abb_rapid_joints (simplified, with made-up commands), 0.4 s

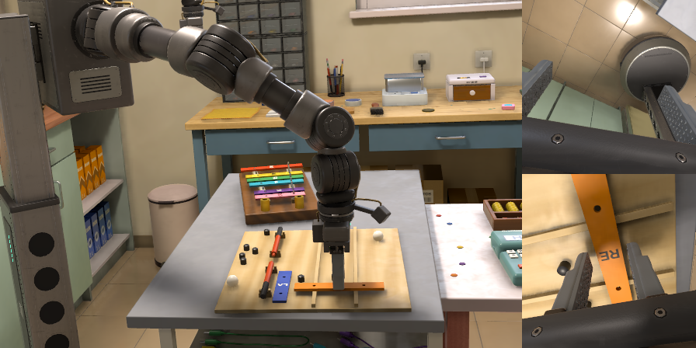R joints 74 78 -120 57 -49 20 -68, 309 -768 837, -1 0 -100, -56 -83 0, 37. L joints 129 38 -124 109 -73 26 136, 498 307 1155, 0 0 -100, -34 -94 0, 110. Torso joints 811. Base. Camera -386 -1871 1413, 43 86 -27, 89 -46 -7
T_ROB_R: MoveAbsJ [74.5,78.4,-120.1,57.5,-48.5,19.5,-68.2], v10, fine, tool0;
T_ROB_R: g_MoveTo 37.3;
T_ROB_L: MoveAbsJ [129.4,38.0,-123.9,109.3,-72.8,25.9,136.2], v10, fine, tool0;
T_ROB_L: g_MoveTo 110.0;
Set_torso [810.5];
Set_base [0.0,0.0,0.0];

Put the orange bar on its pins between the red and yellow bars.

T_ROB_R: MoveAbsJ [72.2,77.4,-120.1,56.6,-46.2,20.3,-67.2], v30, fine, tool0;
Set_base [0.1,0.0,0.0];
